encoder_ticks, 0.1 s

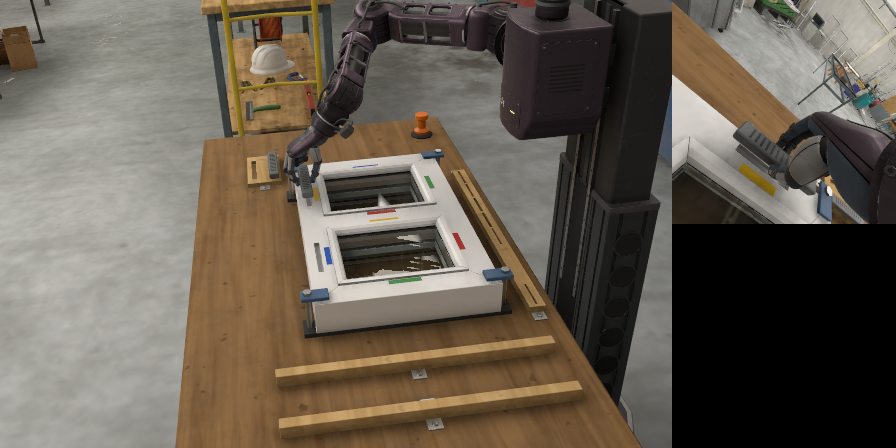R joints 93 36 -111 108 47 -64 87, 538 -82 955, 0 1 -100, 100 0 0, 18, tips 13 25 104, 20 56 105, 6 56 105, -9 36 47, -18 35 43. Torso joints 704. Base. Camera 595 1303 1675, -7 -85 -52, -99 12 -5
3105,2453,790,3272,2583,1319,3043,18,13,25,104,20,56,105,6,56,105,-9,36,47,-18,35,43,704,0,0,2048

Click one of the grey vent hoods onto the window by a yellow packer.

3087,2453,780,3301,2498,1288,3096,3,16,49,94,18,43,101,5,43,100,-9,36,46,-18,35,43,704,0,0,2048
